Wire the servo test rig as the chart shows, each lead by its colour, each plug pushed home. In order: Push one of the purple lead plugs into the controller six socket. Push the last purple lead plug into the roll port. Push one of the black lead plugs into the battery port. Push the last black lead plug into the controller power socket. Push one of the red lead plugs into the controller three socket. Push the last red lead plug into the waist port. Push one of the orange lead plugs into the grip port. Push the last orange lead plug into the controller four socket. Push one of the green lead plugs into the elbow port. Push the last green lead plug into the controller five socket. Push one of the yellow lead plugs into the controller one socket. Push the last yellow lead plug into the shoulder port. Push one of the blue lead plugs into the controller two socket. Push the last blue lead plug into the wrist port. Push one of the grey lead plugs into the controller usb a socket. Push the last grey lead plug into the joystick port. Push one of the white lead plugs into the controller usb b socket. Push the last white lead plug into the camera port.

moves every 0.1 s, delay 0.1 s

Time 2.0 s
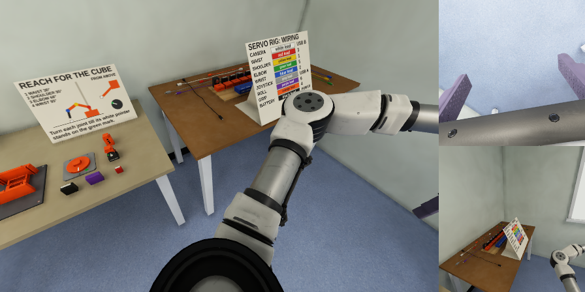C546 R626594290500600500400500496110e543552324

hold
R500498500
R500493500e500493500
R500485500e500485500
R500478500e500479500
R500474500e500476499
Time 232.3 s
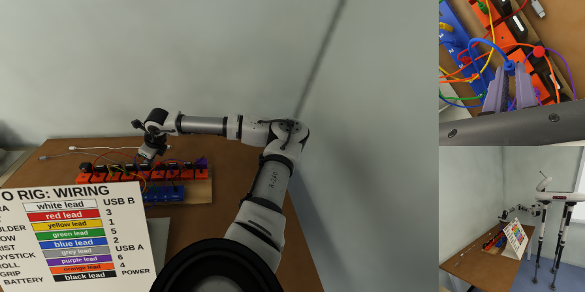C546 R427631359457589514531500595011e539574330

R469535502505502515500
R484536501505502515500
R495530499505502513500
R499522498503501508500
R500513498502500504500
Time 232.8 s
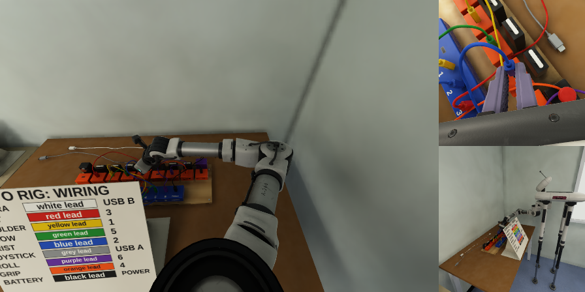C546 R413647359436573523534500594011e539595328

R500506499
hold
hold
R500501500
R500503500
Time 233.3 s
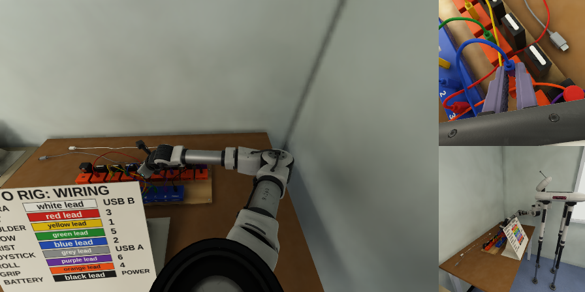C546 R413650359433570524534500594011e540599326

R499505499
R499505499
R499505499
R500506500
R500506500
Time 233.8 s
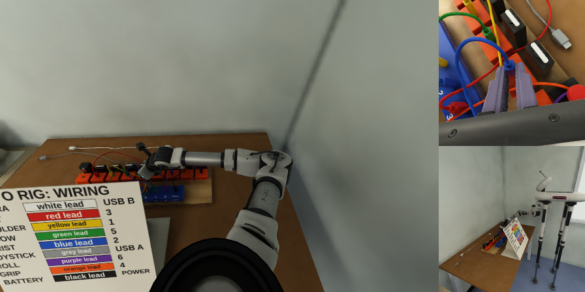C546 R412653359433571524534500594011e539601326

R500506500
R500507499
R500508499
R500508499
R500509500
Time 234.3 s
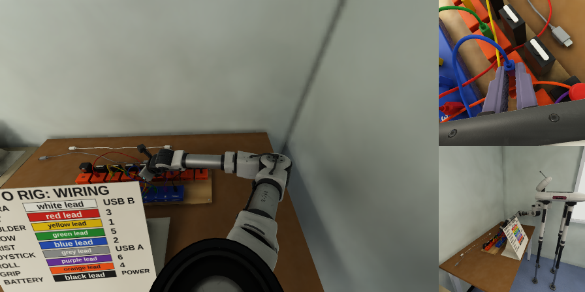C546 R412655359433570525534499594011e539603325

R500511500
R500511500
R500511499
R500514499
R500500500499500499500
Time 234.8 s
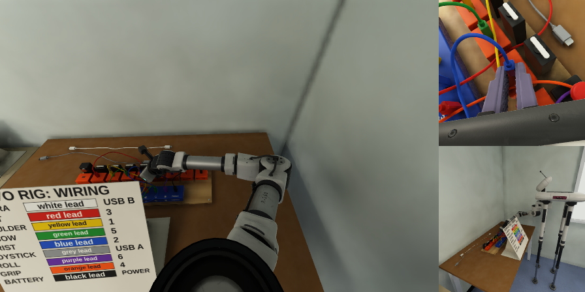C546 R412656359432569525534499594011e539604325

hold
hold
hold
hold
hold
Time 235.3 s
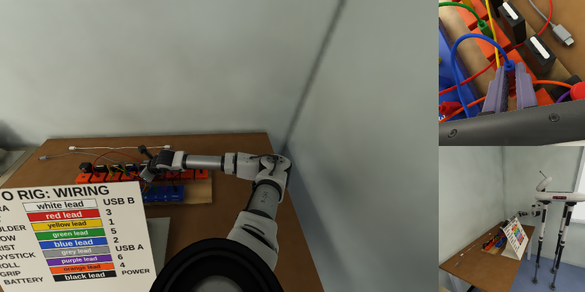C546 R413656359433570524534500594011e540604325

R500500500499500499500
R500502500
R500504499
R500507499
R500509499
R500512500
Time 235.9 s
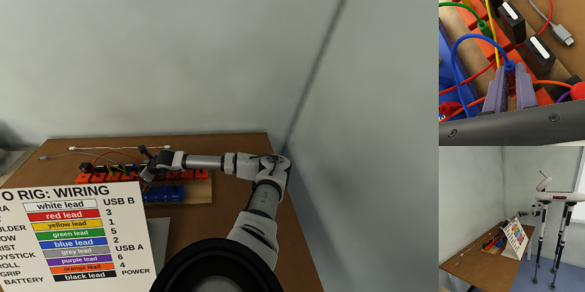C546 R412656359433570524534500594011e539604325

R500514500
R500501501499500499500
R500500500
hold
hold
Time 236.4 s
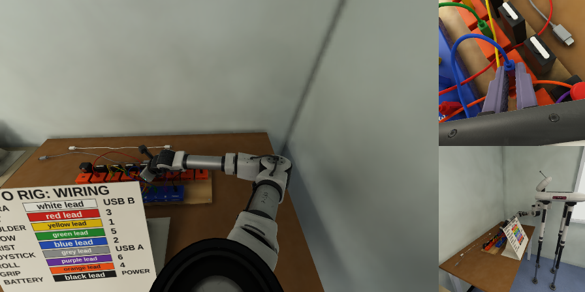C546 R413656359432570524534500594011e540604325

hold
hold
R500499500500500499515
R500499499499500499511
hold
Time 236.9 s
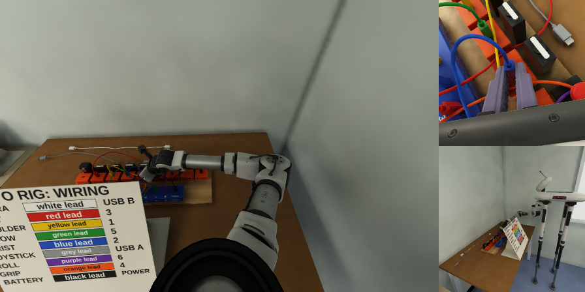C546 R413656359433570524534500594011e539604325

R500499499500500500500
hold
hold
R502499500
R508491498
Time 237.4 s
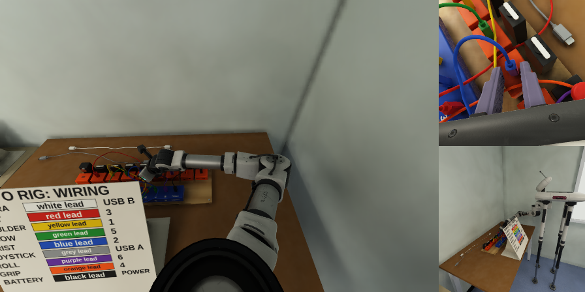C546 R413656359433571524534500594022e539603325

R514481495
R516469494
R514463495
R508468497
R502478499
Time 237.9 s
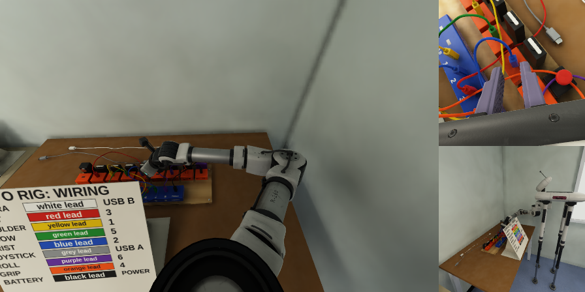C546 R419642356433570524534500594022e546596323

R499489500
hold
hold
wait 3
R500501500
hold
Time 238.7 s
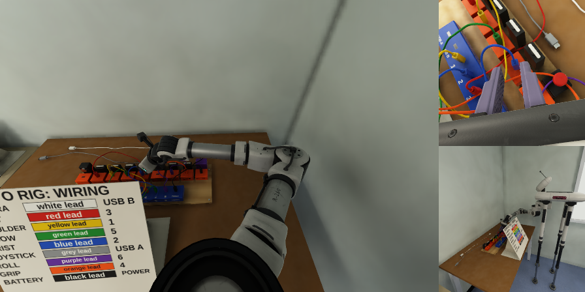C546 R419638356433571524534500594022e547593324

hold
hold
B505503500
B516510500
B528518500
B536523500
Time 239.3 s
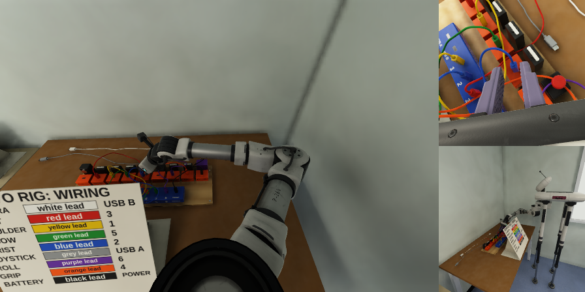C546 R419637357433570524534500594022e546593325

B536523500
B527517499
B513508499
hold
hold
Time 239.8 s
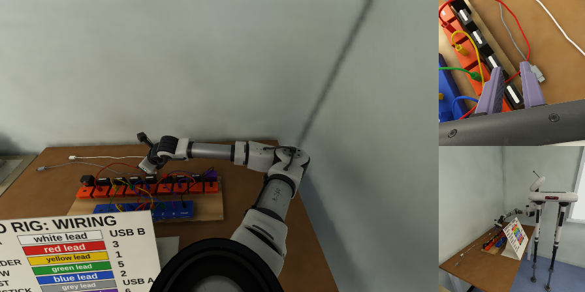C546 R420638356433571524534500594022e547593323

hold
hold
hold
hold
R500491501499499498508
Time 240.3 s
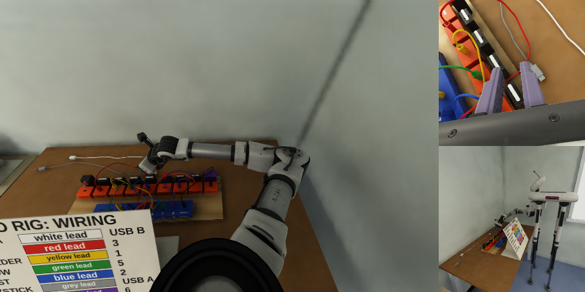C546 R419638356433571524534500594022e547593324

R499485505499499496500
R498487513497497491500
R498494519495496486500
R497502520495495484500
R497512517495495484500
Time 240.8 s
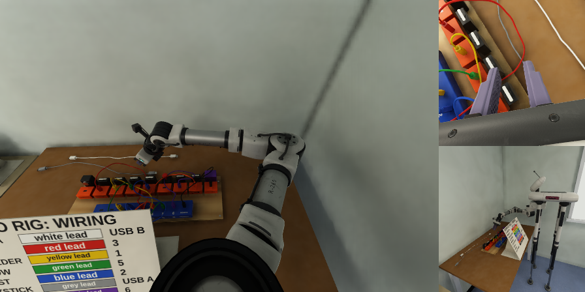C546 R419633361442580518530500595030e540582329

R498519512496495484500
R499523507496495484500
R499524504496495484500
R500525502497495483500
R500525501498495483500
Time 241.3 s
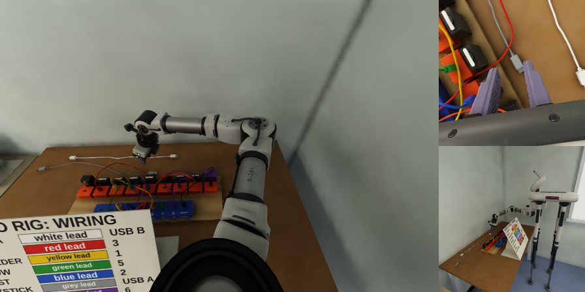C546 R418643367467594506521501598030e523577336

R500524500498495484500
R500520500498496486500
R500514500498497490500
R500507500499498494500
hold
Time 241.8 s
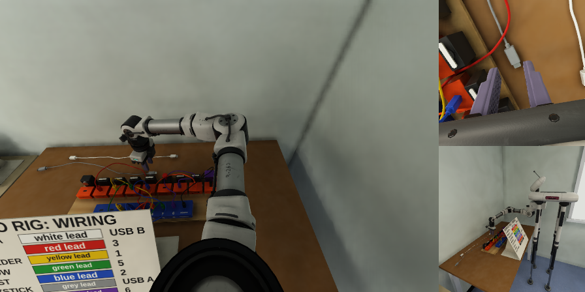C546 R418654367493600501513500599030e506577339

hold
hold
R500501500
hold
R500505500500500496500
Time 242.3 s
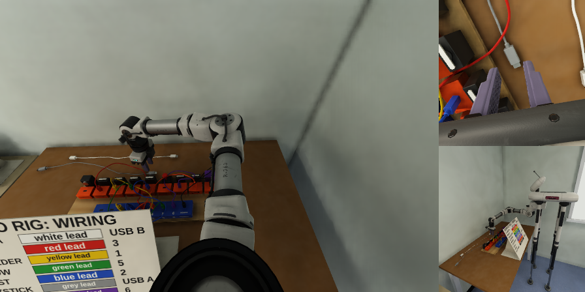C546 R418655367495600501512500599030e504577339

R499510500499500492500
R498513500498500488500
R498513500498500486500
R499513499498500485500
R499512500499500484500
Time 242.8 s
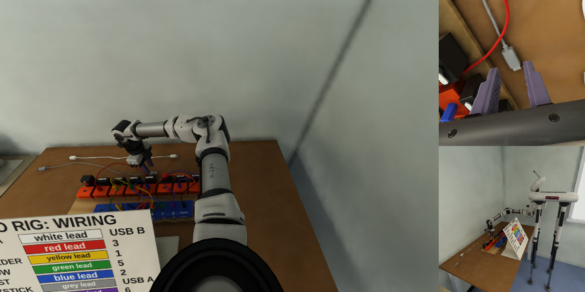C546 R417661367514599498512500599030e493578339

R499512500499500484500
R499512500498500485500
R500513500498500488500
R500512500499500491500
R501507500500500495500
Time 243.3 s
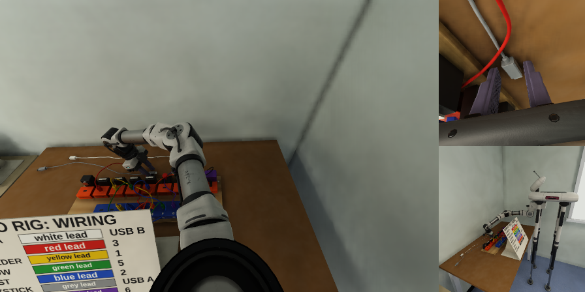C546 R417667367539592495513500599030e473583336

hold
R500500500
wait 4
R500499499
hold
hold
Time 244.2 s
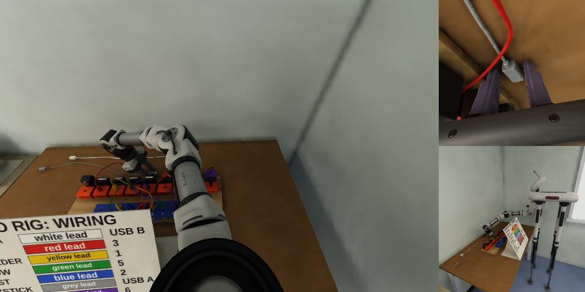C546 R417668367541591495512500599030e470584335

hold
R500500500500500499470
hold
hold
hold
hold
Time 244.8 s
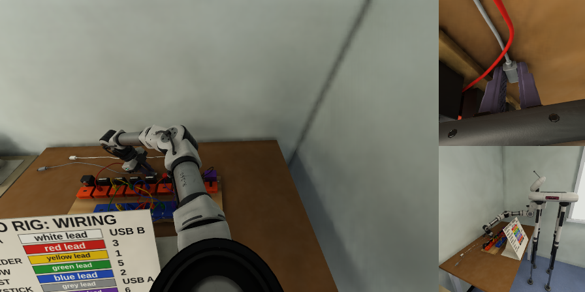C546 R417668367542591495512500599016e469584334

hold
R500497501
R502490503
R507481507500499500500
R515476512
R524474517500499500500
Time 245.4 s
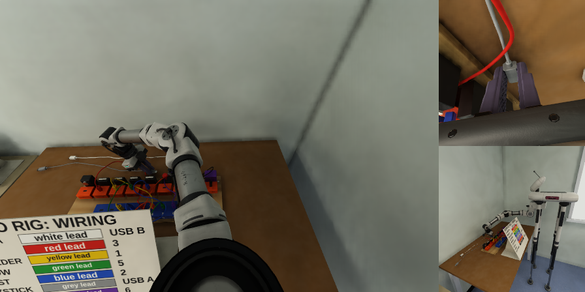C546 R418664369542591495512500599015e471582335

R533474521499498500500
R539476523500498500500
R543480524
R545483522500499500500
R547486520499498500500
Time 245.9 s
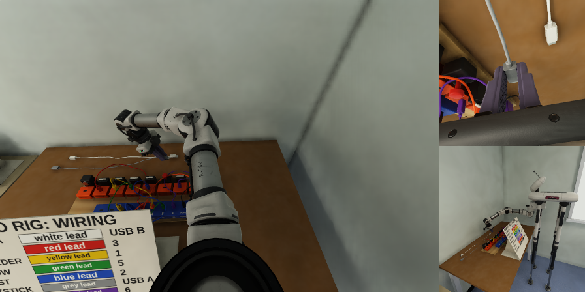C546 R436651380542591497509499600015e487572339

R549490516
R551493512500499500500
R551497509500498499500
R552500506
R552503504500499500500
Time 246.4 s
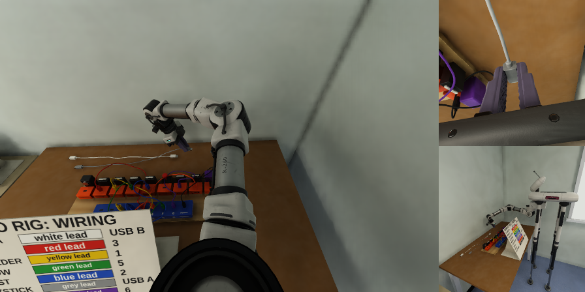C546 R463646388542591497506500600015e508566338

R553503503500498500500
R553502503
R553502503500499500500
R552503503500499500500
R553503503500498500500
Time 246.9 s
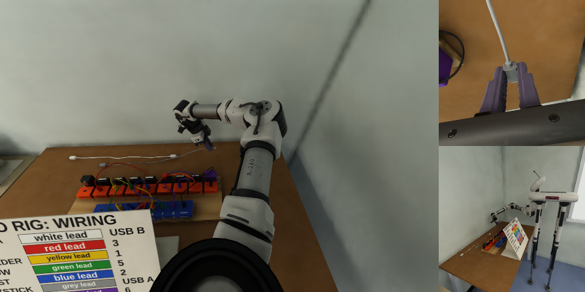C546 R491648390542591499503500600015e529563333

R553503503
R552503503500498500500
R552503503
R553503503500499500500
R553505503500499500500
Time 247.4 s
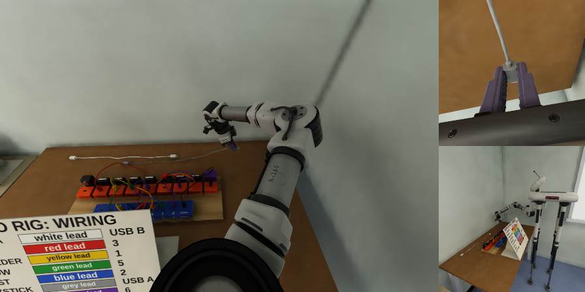C546 R520649392542591500500500600015e545561325

R552508503500498500500
R550514503
R547521502501499499500
R538526502501498499500
R526528501500498500500
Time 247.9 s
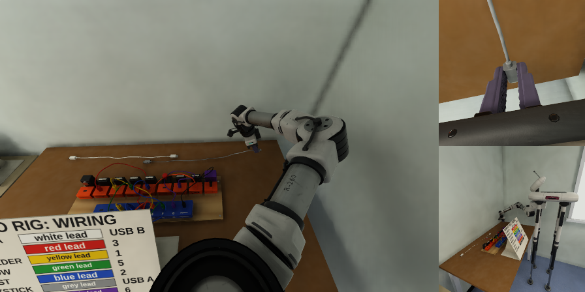C546 R547656393542591501498500600015e556564318

R515525501
R506519500500499500500
R502511500
R500505500
hold
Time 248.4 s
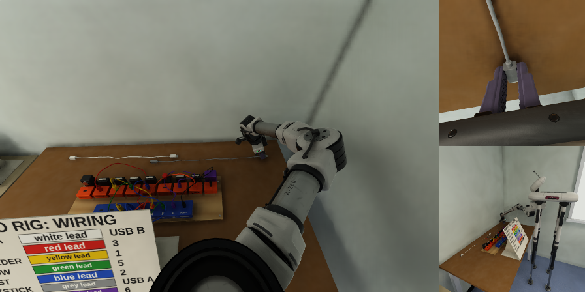C546 R555667393542591502495500600015e557572317

hold
hold
R500500500500500500514
R500500500500500500510
hold
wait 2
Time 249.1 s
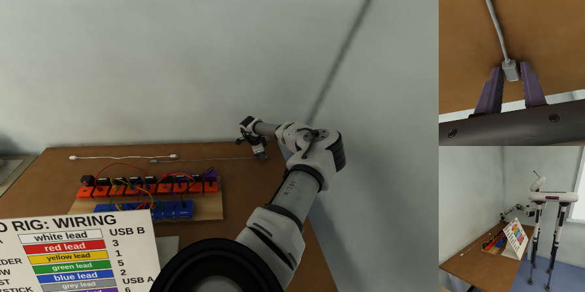C546 R555667394542591502495500600029e557572318

hold
R500500500500500498500
R501499500501500493500
R501500500501500489500
R501500500500500485500
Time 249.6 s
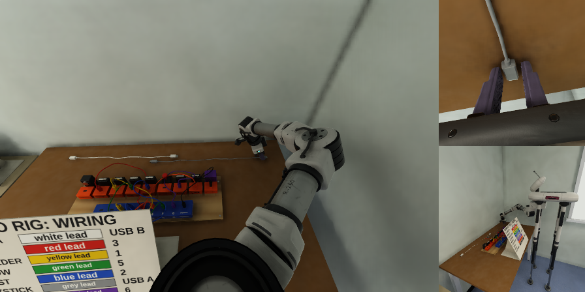C546 R555667394546589502495500600025e556571318

R501500500500500483500e483505513
R501500500501500482500e485512512
R501500499501500484500e488513509
R501499500501500487500e490512508
R501499500500500491500
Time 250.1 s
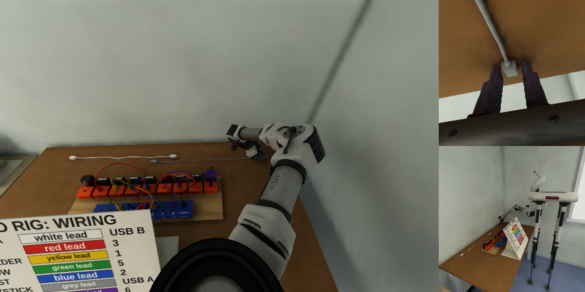C546 R556667394570571504495500600025e548575324

hold
Re501503500
hold
hold
R500500500500500500475
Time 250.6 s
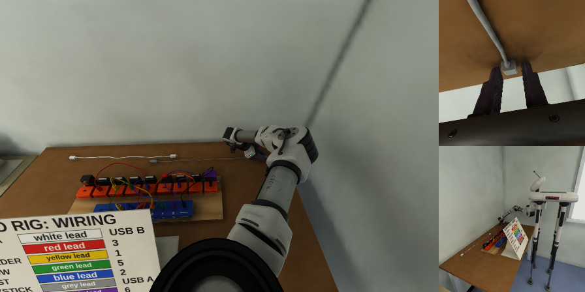C546 R556667394575566504495500600025e547577326

hold
hold
hold
hold
hold
R500496500500499500500
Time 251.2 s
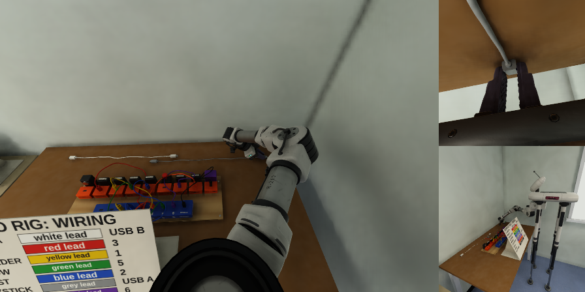C546 R556667394575566504495500600015e547577326

R500489500500497500500
R500479500500494501500
R499469500500489502500
R495460499500485502500
R488453498499483503500
